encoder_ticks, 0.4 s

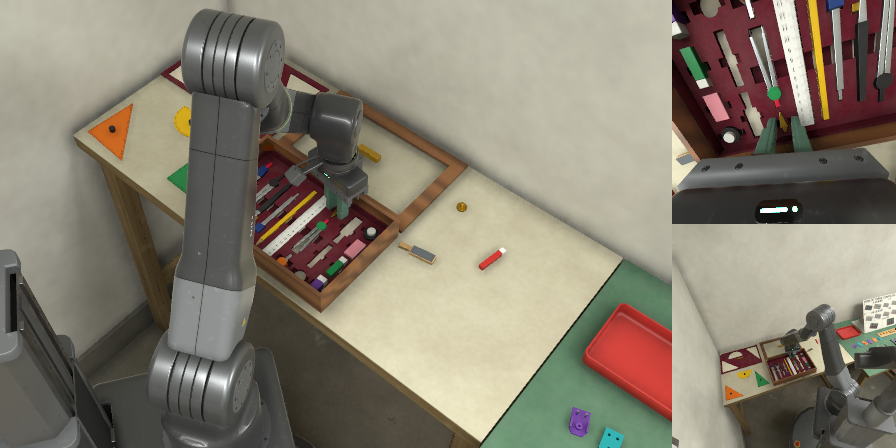R joints -59 38 97 0 45 -146, 343 353 24, 0 0 -100, -43 90 0, 20. Torso joints 370. Base. Camera 109 -518 1148, 16 59 -79, 97 -25 0
1371,2485,3149,2049,2558,384,20,370,0,0,2048

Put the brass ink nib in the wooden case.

1371,2474,3146,2049,2573,384,15,370,0,0,2048
